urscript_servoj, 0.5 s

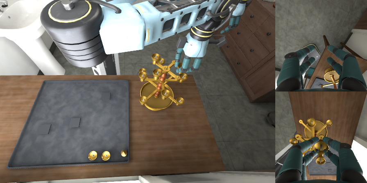R joints 86 29 -85 96 87 -94 116, 475 -77 341, 0 0 -100, 65 -76 0, 8, tips 19 -13 130, 19 11 131, -19 13 130, -19 -14 130. L joints 99 65 -109 89 -86 80 -5, 502 380 299, 0 0 -100, 88 -47 0, 32, tips 19 24 131, 19 -24 131, -19 -24 131, -19 24 131. Torso joints 849. Base. Camera 527 -448 686, -29 44 -85, 79 61 5
servoj([1.5051, 0.5068, -1.4749, 1.6681, 1.5173, -1.6391, 2.0204]) # right
rq_move(237) # right
set_thumb([0.019, -0.013, 0.130]) # right
set_index([0.019, 0.011, 0.131]) # right
set_middle([-0.019, 0.013, 0.130]) # right
set_ring([-0.019, -0.014, 0.130]) # right
servoj([1.7352, 1.1269, -1.8958, 1.5507, -1.4949, 1.3903, -0.0816]) # left
rq_move(182) # left
set_thumb([0.019, 0.024, 0.131]) # left
set_index([0.019, -0.024, 0.131]) # left
set_middle([-0.019, -0.024, 0.131]) # left
set_ring([-0.019, 0.024, 0.131]) # left
set_torso([0.849])
set_base([0.000, 0.000, 0.0000])

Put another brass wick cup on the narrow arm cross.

servoj([1.4592, 0.4928, -1.5028, 1.6381, 1.4761, -1.6008, 2.0041]) # right
rq_move(255) # right
set_thumb([0.019, -0.006, 0.128]) # right
set_index([0.019, -0.001, 0.125]) # right
set_middle([-0.019, 0.003, 0.126]) # right
set_ring([-0.018, -0.003, 0.126]) # right
servoj([1.7354, 1.1275, -1.8959, 1.5516, -1.4952, 1.3903, -0.0813]) # left
set_index([0.019, -0.025, 0.131]) # left
set_ring([-0.019, 0.025, 0.131]) # left
set_base([0.000, 0.000, -0.0001])
